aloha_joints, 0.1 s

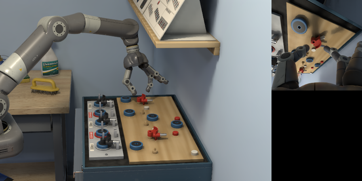R joints -23 48 -15 57 -35 90 -9, 759 110 82, 9 -31 -95, 99 -3 10, 47, tips 0 -36 176, 30 125 157, 0 34 178, -30 120 161. Torso joints 743. Base. Camera -168 -1582 799, 44 83 -35, 89 -46 2
[-0.408, 0.840, -0.257, 0.989, -0.608, 1.573, -0.150, 0.31, 0.000, -0.036, 0.176, 0.030, 0.125, 0.157, 0.000, 0.034, 0.178, -0.030, 0.120, 0.161, 0.743, 0.000, 0.000, 0.000]

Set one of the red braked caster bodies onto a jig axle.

[-0.409, 0.864, -0.265, 0.973, -0.602, 1.585, -0.111, 0.31, 0.000, -0.037, 0.176, 0.030, 0.125, 0.157, 0.000, 0.034, 0.178, -0.030, 0.123, 0.158, 0.743, 0.000, 0.000, 0.000]
